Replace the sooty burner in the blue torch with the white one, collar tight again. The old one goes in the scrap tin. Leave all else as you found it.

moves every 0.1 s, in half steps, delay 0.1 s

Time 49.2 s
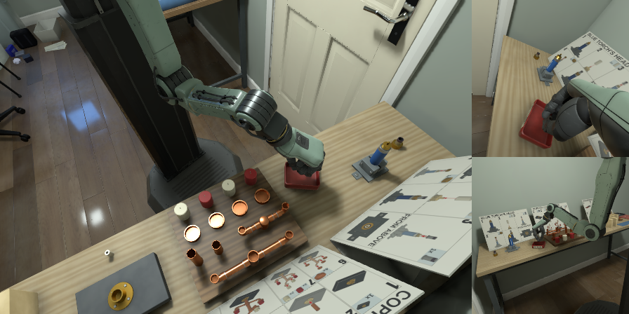C556 R535654342500600500598500480000t520545648i531565650m507563649r487551567e446624400

R510534497
R504536498
R500530502
R498518502
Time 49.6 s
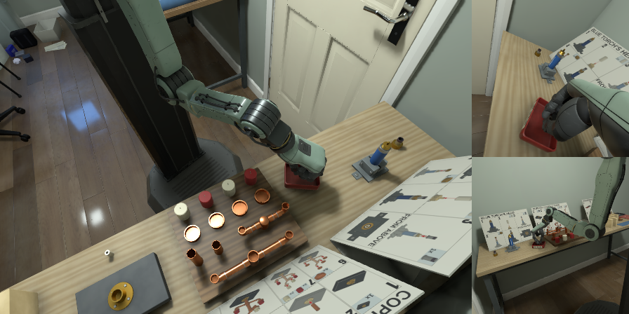C556 R537661342499600500598501480000t520545648i531565650m507563649r487551567e446624400

R500508500
hold
hold
hold
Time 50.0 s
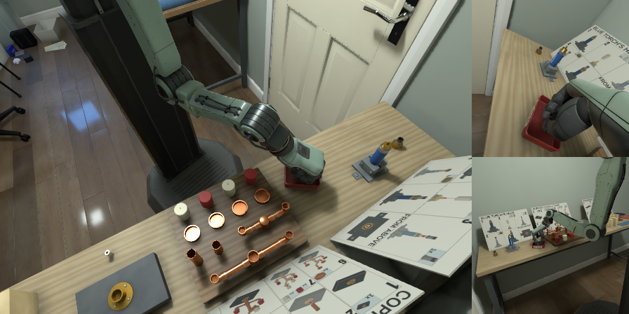C556 R537664342500600500598500480000t520545648i531565650m507563649r487551567e446624401

Rt499497500i500502500m500502500
Rt500498499
Rt501498499i500502500m501502500
Rt500496500i500502500m501502500
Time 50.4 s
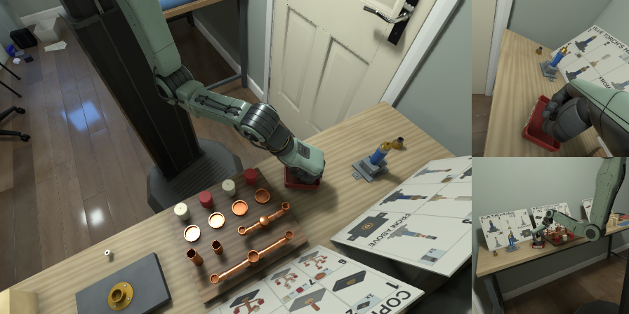C556 R537664342500600500598500480004t519543648i531567650m507565649r487551567e446624401

Rt499494500i499502500m501503500
Rt498496501i499502500
Ri500502500m499502500
Ri501502500m499501501
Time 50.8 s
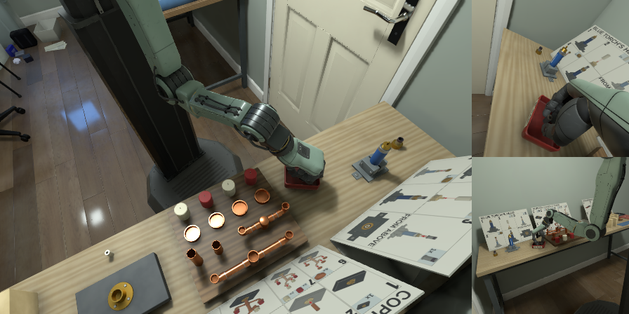C556 R537664342500600500598500480012t519538647i531570650m508567649r487551567e446624401

Ri502502500m499498500
Ri502502500
Ri501502500
Rt500499500i499503500m499501501
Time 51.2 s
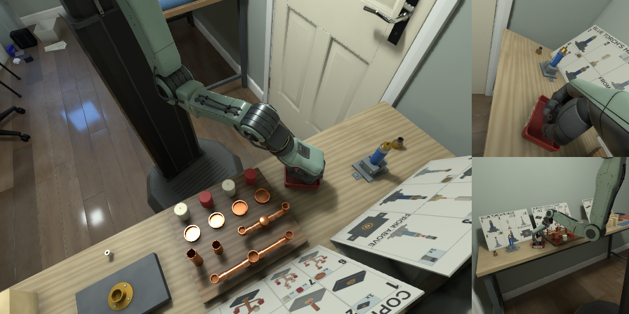C556 R537664342500600500598500480013t518537648i533573650m507566649r487551567e446624401

R500498500t501501500i498501499m501509501r500498509
R500482500t501497501i498504500m501512501
R500464500t501494501i499507500m501513501
R500440500r500499505
